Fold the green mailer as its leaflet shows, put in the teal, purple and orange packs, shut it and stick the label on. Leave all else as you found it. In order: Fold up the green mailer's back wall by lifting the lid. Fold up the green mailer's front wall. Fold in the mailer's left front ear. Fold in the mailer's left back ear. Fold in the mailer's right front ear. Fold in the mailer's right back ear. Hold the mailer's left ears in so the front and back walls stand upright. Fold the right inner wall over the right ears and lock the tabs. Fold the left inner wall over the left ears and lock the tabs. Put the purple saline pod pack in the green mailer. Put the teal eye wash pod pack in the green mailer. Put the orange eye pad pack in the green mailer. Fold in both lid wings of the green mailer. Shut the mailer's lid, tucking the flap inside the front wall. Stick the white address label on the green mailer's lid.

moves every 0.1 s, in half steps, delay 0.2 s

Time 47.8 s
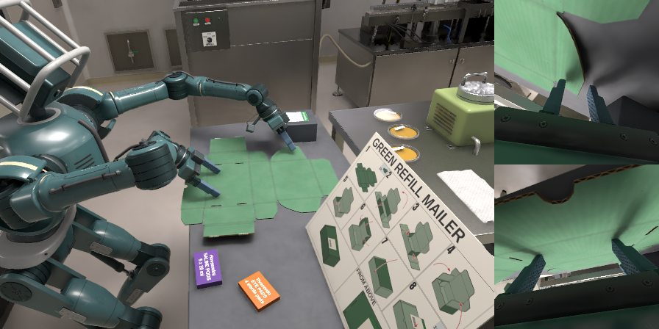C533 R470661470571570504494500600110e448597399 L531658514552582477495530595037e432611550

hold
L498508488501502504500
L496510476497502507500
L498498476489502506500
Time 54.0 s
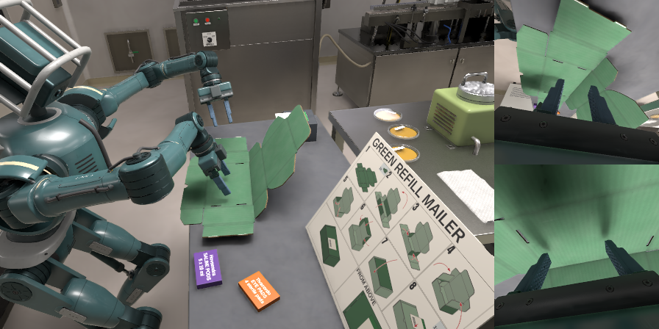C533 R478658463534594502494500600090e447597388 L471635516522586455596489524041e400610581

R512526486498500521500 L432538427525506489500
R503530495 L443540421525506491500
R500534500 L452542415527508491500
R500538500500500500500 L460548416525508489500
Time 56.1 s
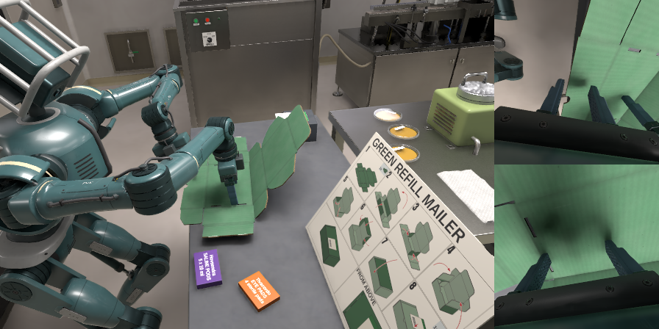C533 R482663458509600501494500600090e449604388 L446661481535593488594466504041e424609562

L520488500499500496500
L518470501501502492500
L535452502
L553444501
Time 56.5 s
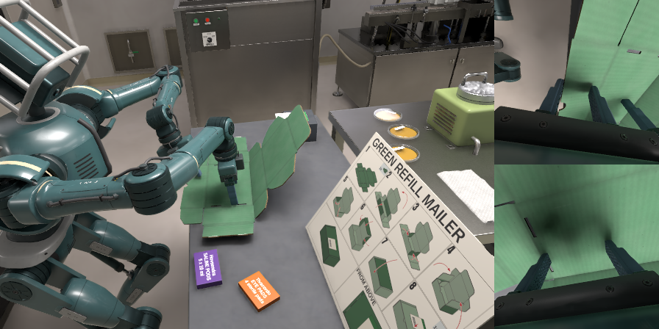C533 R482663458509600501495500600090e449604388 L449661481536592488593464503042e423608562

L565448498498498500500
L565462500499498504500
L562478503498498511500
L560492503499498514500
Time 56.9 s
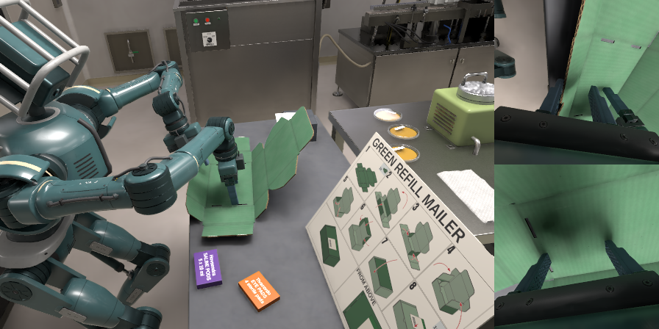C533 R483663458510600501495500600090e449603388 L457651481535593488594465503042e424605561

L555506502499498516500
L553516502499500518500
L549524503499500518500e518504474
L543530502501500516500e516506477
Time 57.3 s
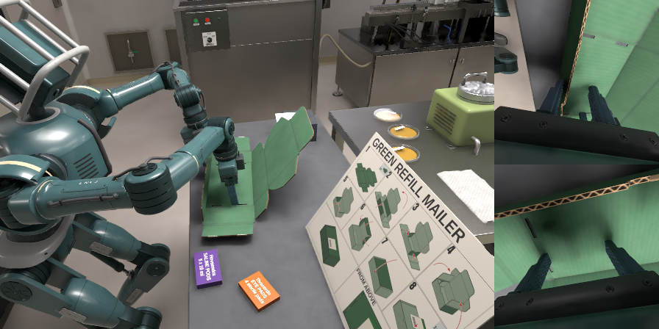C533 R483663458510600501495500600090e449603388 L469650482522597487598478504041e427605557

L533528502
L523524502501500504500
L513516502
L505512503
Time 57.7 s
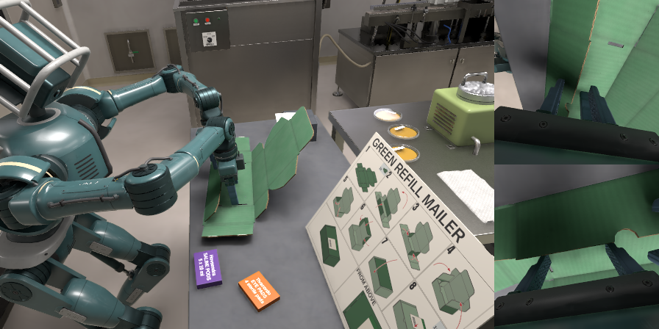C533 R483663458510600501495500600090e449604388 L474653482514598487599486504041e429606554

L480500512498498502500
L451488521497498505500
L435488532497500507500
L433496543497500509500
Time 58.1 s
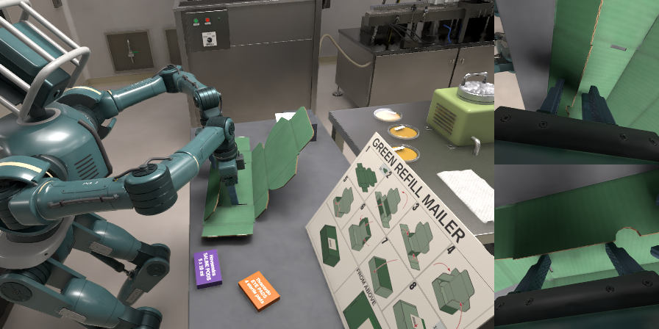C533 R483663458509600501495500600090e449604388 L471653483512598486599488505041e429607554

L441504555496500509500
L454506559496500509500
L475504539
L492502514
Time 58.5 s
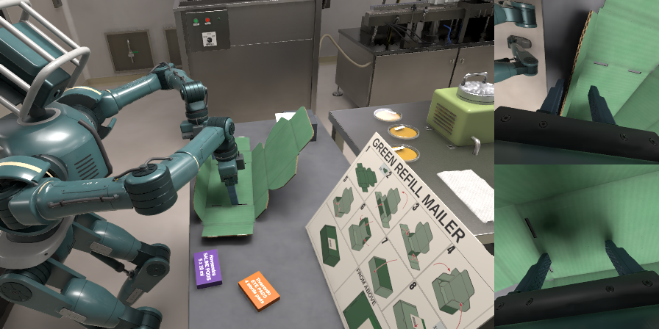C533 R483663458509600501495500600090e449604388 L458652493508598483600493505041e420608565

hold
hold
L508504533
L512502567500502500500e457498534
L515502581500504500500
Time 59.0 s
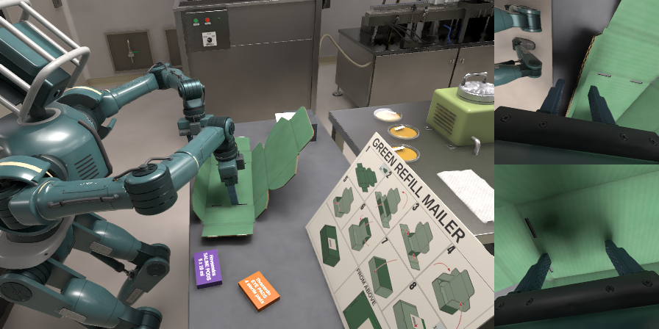C533 R483663458509600501495500600090e449604388 L456652496506598483600495505041e414609571

L521502573
L551506546
L582508514
L589504474
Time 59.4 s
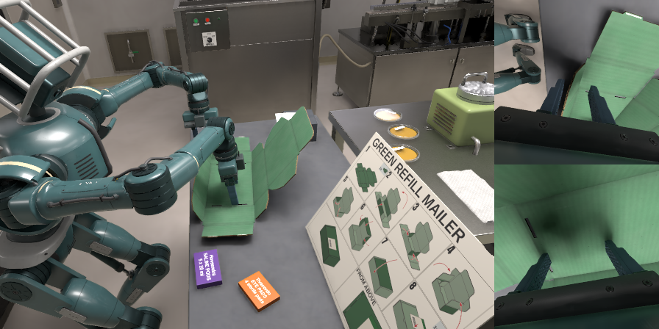C533 R483663458509600501495500600090e449604388 L458652511506598483600495503041e407609577

L574502448
L548502430
L527506424e546492451
L503514426e534494461
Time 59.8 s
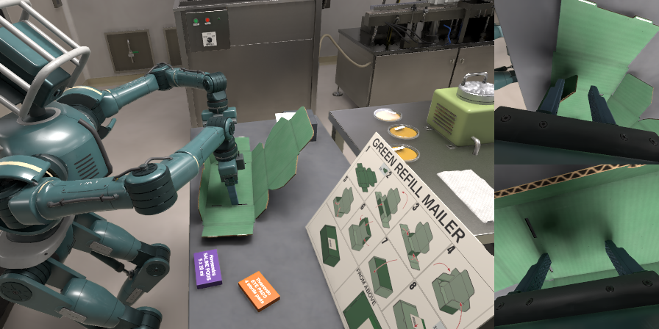C533 R483663458509600501495500600090e449604388 L473652508505598483600495503041e418610568

L484520436e522500474
L475524454
L475522472
L479520487
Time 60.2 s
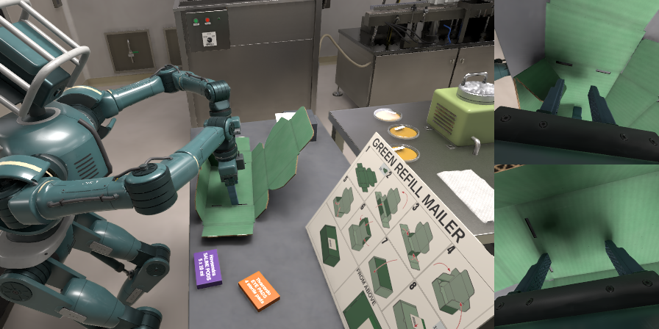C533 R483663458509600501495500600090e449604388 L475654493506598483600495503041e425609560

L487512498500500500460
L514494512
L543474527
L557468546495498495500
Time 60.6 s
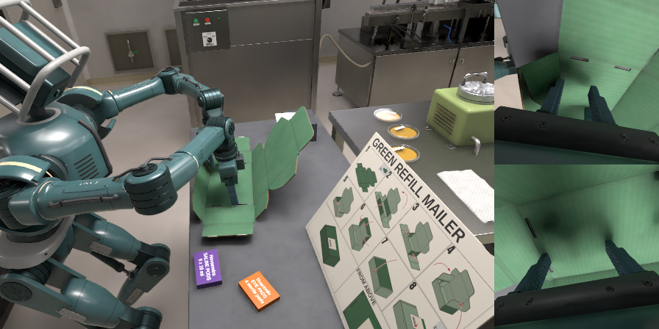C533 R483663458509600501495500600090e449604388 L470658489506598483600494503037e425610560

L560472560491496485500
L561478568491496481500
L567482565491496481500e478500524
L575486555491496481500e486502515
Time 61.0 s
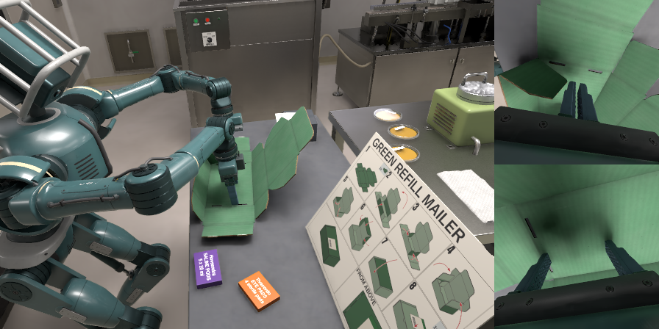C533 R483663458509600501495500600090e449604388 L480652498511597480599490505001e423609562

L582488546489494482500e495502505
L586494537489494482500e505508495
L587498529491496481500
L576510517496498489500
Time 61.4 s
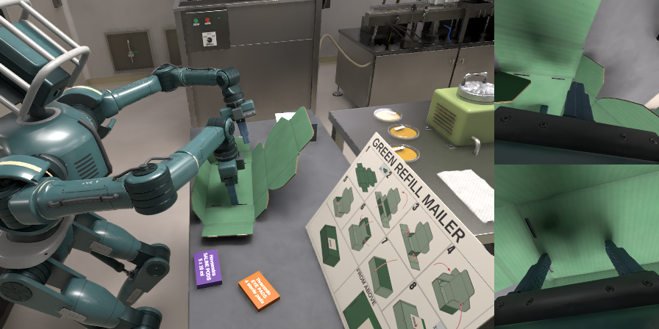C533 R483663458510600501495500600090e449604388 L497648511526592472596475510000e421610565

L558522506499498496500
L532536498
L506544499
L474530501
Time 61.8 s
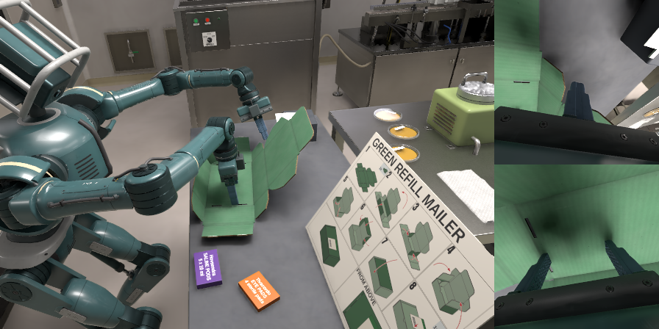C533 R483663458509600501495500600090e449604388 L509649514533590470594469512000e425612561

L447508499
L435496498
L428504493e459496540
L433502469e472490525
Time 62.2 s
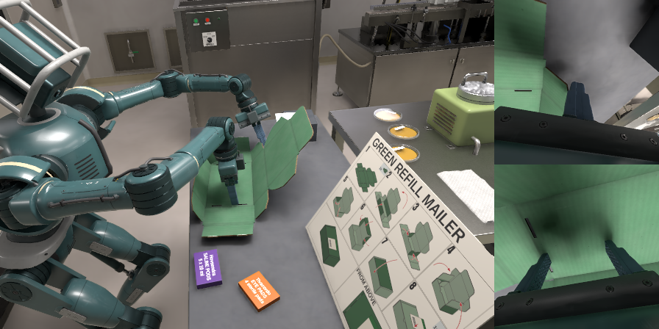C533 R483663458509600501495500600090e449604388 L505653514535589470594468513000e421615565

L441490444
L460490426
L482500422
L503514426498502502500
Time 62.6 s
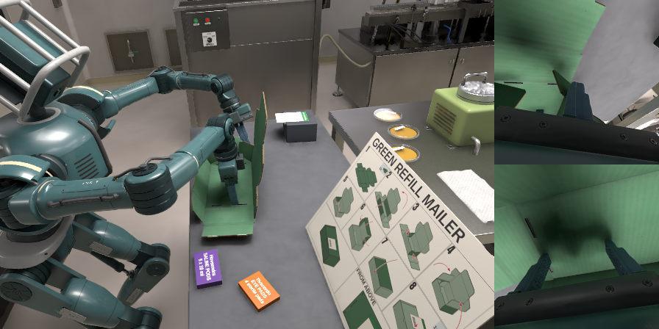C533 R483663458509600501495500600090e449604388 L490651506534589471594468513000e416613570

L517526436
L520528456
L517524472
L516520489
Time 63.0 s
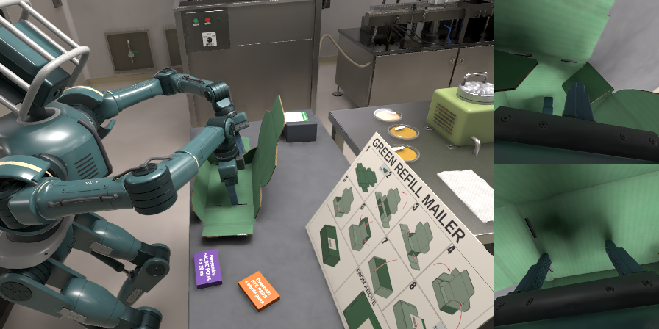C533 R483663458509600501495500600090e449604388 L490653493533589470594469513000e422613564

L514516497
L498494513e493488507
L476474523501500504524
L442470517509504519500
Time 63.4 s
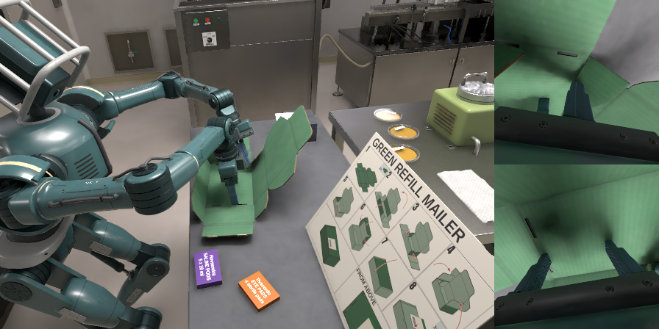C533 R483663458509600501495500600090e449604388 L493657489533589470594469512000e425615561

L423482502516510534500
L446494496513508526500
L482500499506504511500
L498504500
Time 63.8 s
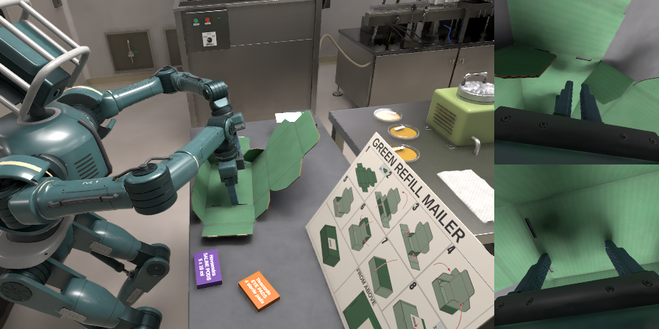C533 R483663458509600501495500600090e449604388 L482651492521594475598480508018e423610563

hold
hold
hold
hold
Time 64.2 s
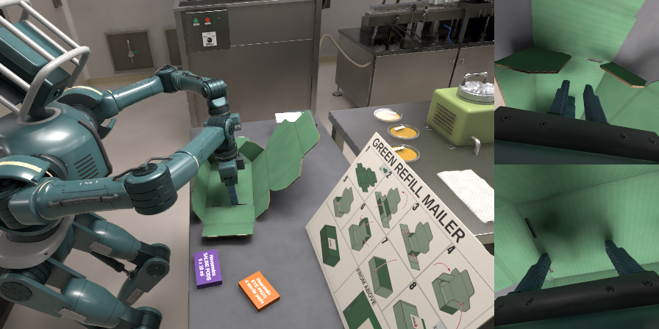C533 R483663458509600501495500600090e449604388 L479651492517596477599484506024e424609562

hold
L504504499
hold
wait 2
R496518499 L494522491510502512500
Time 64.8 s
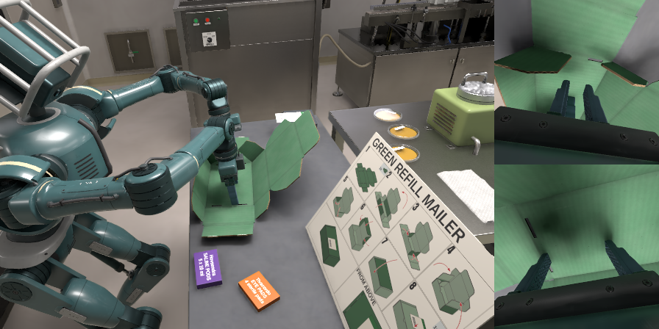C533 R483663458509600501495500600090e449604388 L479651492517596477599484506024e424609562

R493496495500498502460 L489538482518504523540
R475470476505498505460 L492538481518504523540
R457446455511500504460 L498526490515502518540
R447442443513502506460 L503520493510502508540
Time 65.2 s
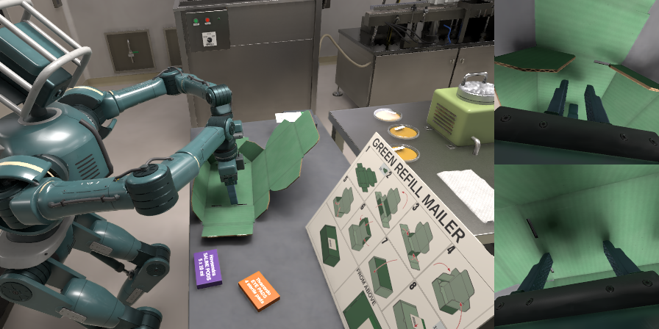C533 R480661456507600502494499600075e448603385 L478657489504599486600496503037e429610555

R444452437514502508460 L506518497503500504540
R443458433514502508460 L504514501500500500535
R438466430514502508460 L500514500
R432480429514502508461e446502406 L500528498
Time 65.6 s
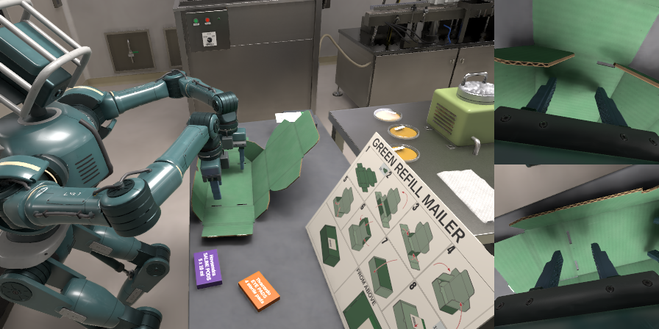C533 R471651445504599511496489599043e444600371 L478660488500599490600501502069e431610552

R429492436514502508500 L500540500e498510502
R436506461 L500534502
R453520486 L500536502
R478534500
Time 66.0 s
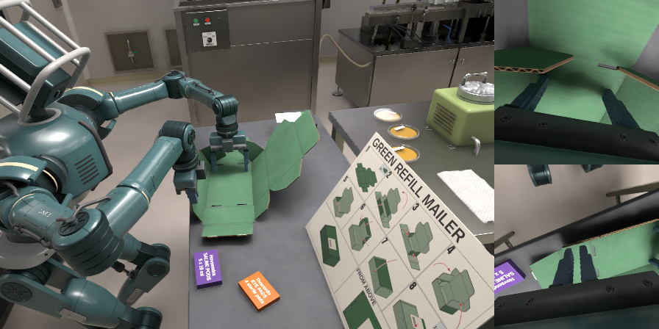C533 R456647431500598521498479598007e433601351 L478662488500599489600500502090e431611552

R504542501500500502500e501510496
R551532503
R591516510
R595504529
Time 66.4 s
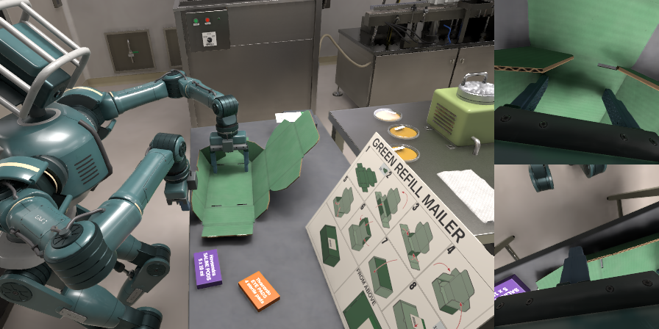C533 R453653430499598521498479598000e430604347 L478662488500599490600500502090e431610551

R577498553
R548500573500500498500
R524504577
R499512573
